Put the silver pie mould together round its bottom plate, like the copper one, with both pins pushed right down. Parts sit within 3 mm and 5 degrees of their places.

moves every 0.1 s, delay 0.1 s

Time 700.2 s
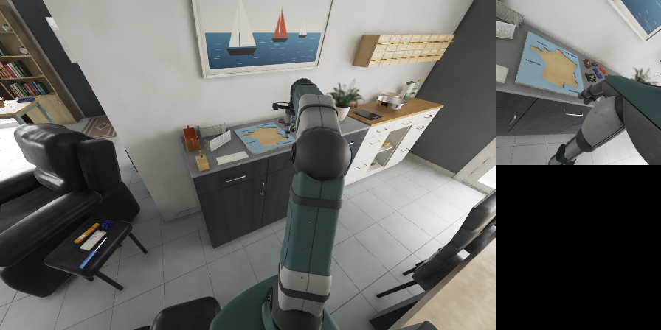C539 R547587424499600500517500599096t515488623i521606624m504606625e532540307 E475539

hold
E507502
E526507
E553515
E584524
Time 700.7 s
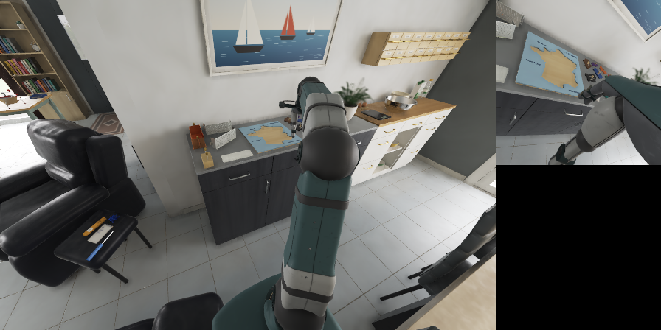C540 R559586421499600500523500597096t515488623i521606624m504606625e537540306 E479540

E612532
E636539
E652544
E661547
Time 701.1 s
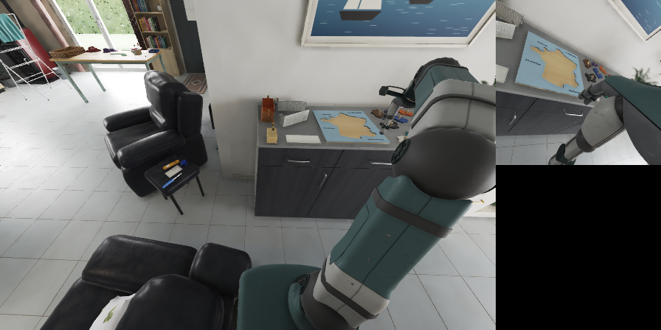C548 R644583372499600501566500575096t515488623i521606624m504606625e571537280 E507548

E662547
E655545
E641540
E619534
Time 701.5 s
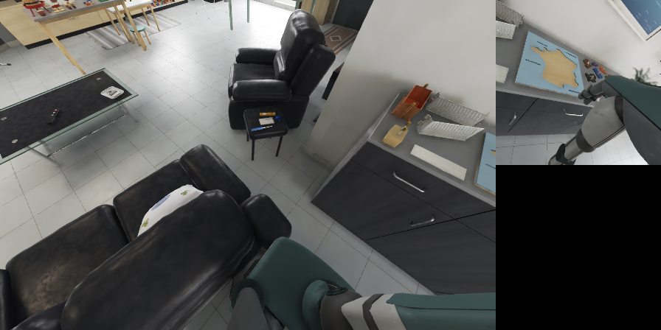C559 R704578250500600501599500516096t515488623i521606624m504606625e589532226 E547559

E590526
E558517
hold
hold
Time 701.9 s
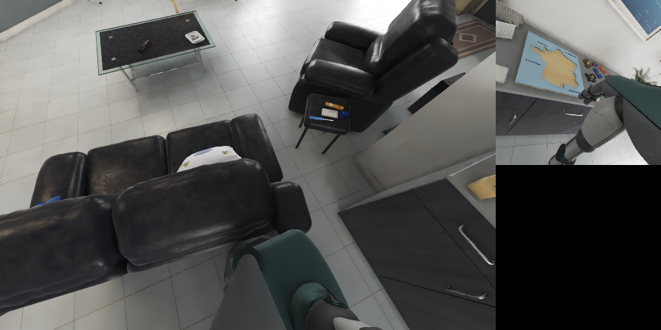C566 R696576175500600501598500478096t515488623i521606624m504606625e581530196 E569566

hold
hold
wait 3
R500498500
R500494500e500494500
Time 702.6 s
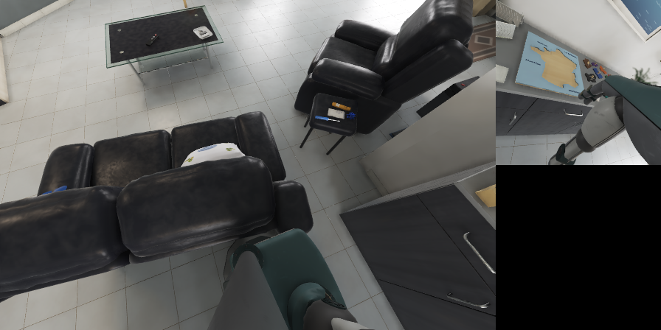C566 R695576170500600501597500476096t515488623i521606624m504606625e580530194 E570566

R500489500e500488500
R500484500e500483500
R500480500e500481500
R500475500e500480500
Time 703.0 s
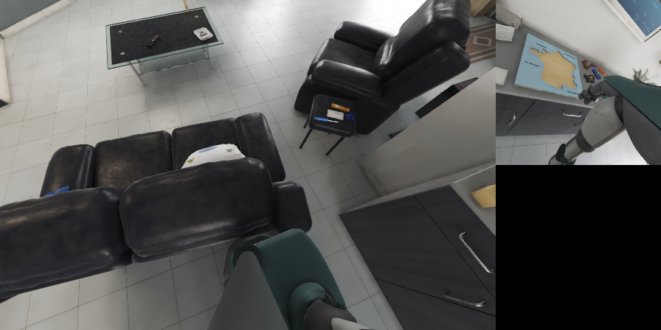C566 R695576170500600501597500476096t515488623i521606624m504606625e580530194 E570566

R500476500e500480500
R500479500e500480500
R500480500e500480500
R500480500e500480500
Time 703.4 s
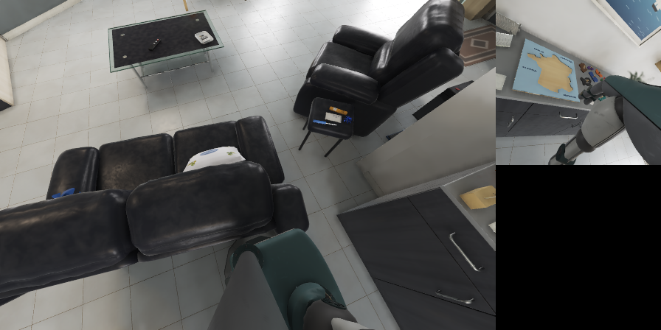C566 R695575170500600501597500476096t515488623i521606624m504606625e580530194 E570566

R500479500e500480500
R500480500e500480500
R500480500e500480500
R500481500e500480500
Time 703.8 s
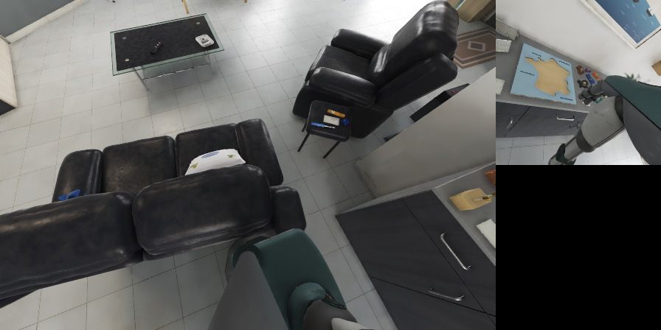C566 R695574170500600501597500476096t515488623i521606624m504606625e580530194 E570566

R500481500e500480500
R500480500e500480500
R500479500e500480500
R500480500e500480500
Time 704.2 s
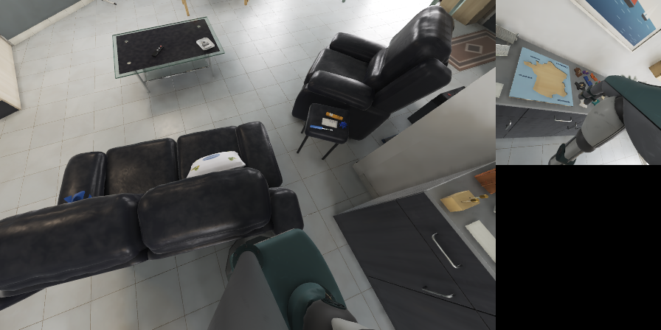C566 R695574170500600501597500476096t515488623i521606624m504606625e580530194 E570566

R500482500e500480500
R500481500e500480500
R500481500e500480500
R500480500e500480500
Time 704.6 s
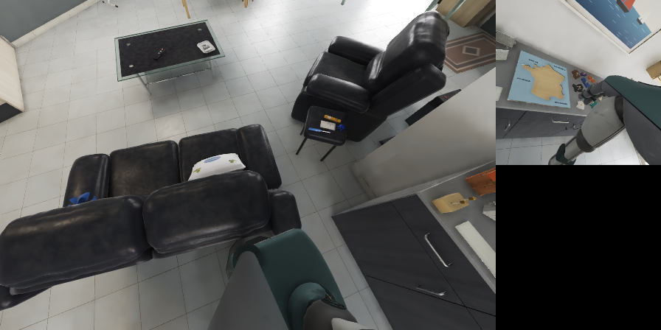C566 R695575170500600501597500476096t515488623i521606624m504606625e580530194 E570566

R500481500e500480500
R500485500e499480500
R500492500e499485500
R500497500
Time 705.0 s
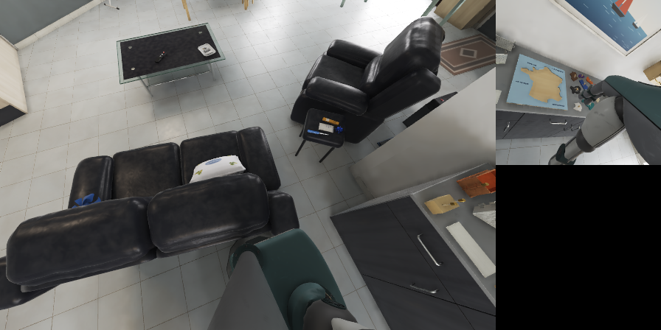C566 R695576170500600501597500476096t515488623i521606624m504606625e580530194 E570566

hold
R500499500
hold
hold
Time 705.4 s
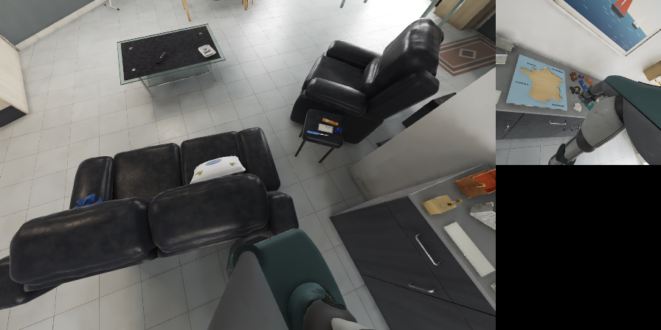C566 R695576170500600501597500476096t515488623i521606624m504606625e580530194 E570566

E497499
E483497
E458492
E427487
